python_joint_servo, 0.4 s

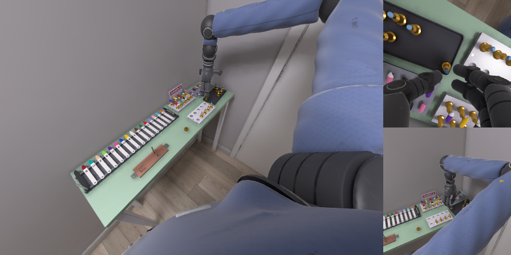R joints 120 52 -128 102 -74 16 -4, 747 -429 64, -3 1 -100, -77 64 3, 17, tips 0 -20 176, 15 20 178, -15 19 178. Torso joints 601. Base. Camera 126 -39 572, 58 -27 -77, -42 -91 0
arm.servo_j([2.093, 0.901, -2.228, 1.778, -1.294, 0.280, -0.066])
arm.gripper.move(0.017)
arm.move_thumb(0.000, -0.020, 0.176)
arm.move_index(0.015, 0.020, 0.178)
arm.move_middle(-0.015, 0.019, 0.178)
torso.move(0.601)
base.move(0.000, 0.000, 0.000)

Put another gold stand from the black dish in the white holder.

arm.servo_j([2.054, 0.906, -2.228, 1.777, -1.266, 0.250, -0.064])
arm.move_thumb(0.000, -0.020, 0.177)
